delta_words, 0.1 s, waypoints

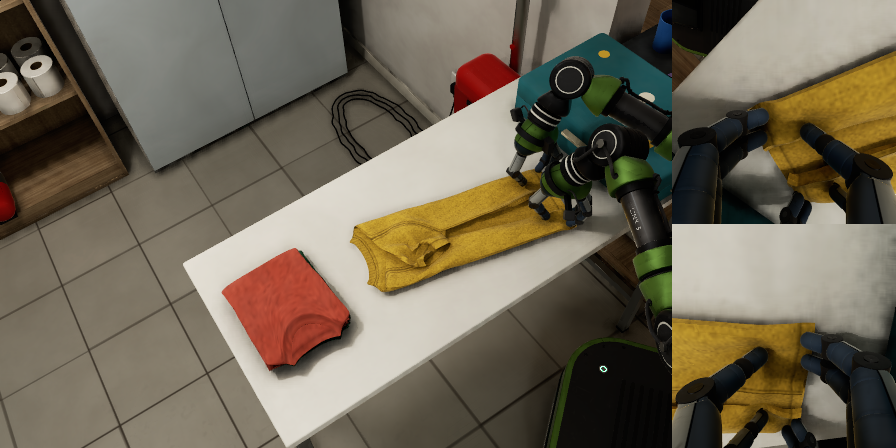R 285 1113 891, 5 100 -5, 89 -2 45, 30, tips 0 -24 145, 12 24 147, -12 23 147. L 318 1114 784, 5 100 6, -98 3 20, 29, tips 0 24 145, 12 -22 147, -12 -23 147. Base. Camera 1136, -9 81 58, 99 12 0

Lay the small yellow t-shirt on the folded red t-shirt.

R down 3 tipaway 0 open 1t500500501i500500500m500501500 L down 3 ccw 1t500500500i500500500m500500500 B500500500
